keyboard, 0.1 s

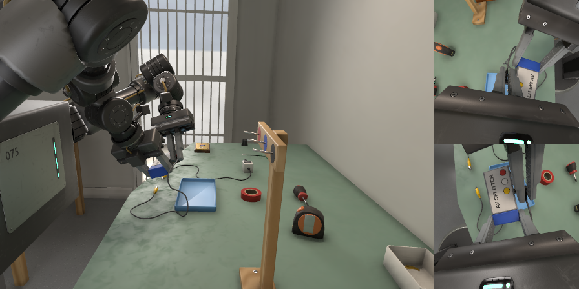R -143 267 685, 36 78 51, 93 -31 -18, 49. L -99 240 715, 19 79 -59, -95 30 10, 8. Base. Camera 393, 1 27 96, 100 -3 0

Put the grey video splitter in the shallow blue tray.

R> d1 x10 L> w1 k1 x8
